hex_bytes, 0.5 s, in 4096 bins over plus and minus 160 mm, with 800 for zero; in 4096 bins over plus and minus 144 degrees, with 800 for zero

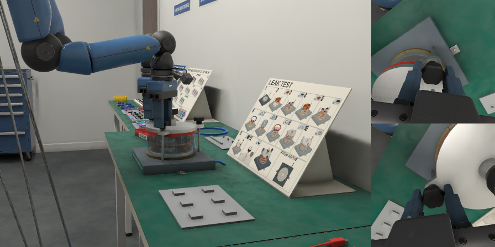R -66 195 1095, 0 100 0, 45 0 89, 35. L -110 195 1248, 0 100 0, 45 0 89, 35. Base. Camera 342, 0 18 98, 100 -1 0

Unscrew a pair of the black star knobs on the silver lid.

7F88047FC7FF80087B7817FC8027FE7FD80187B77E800800800
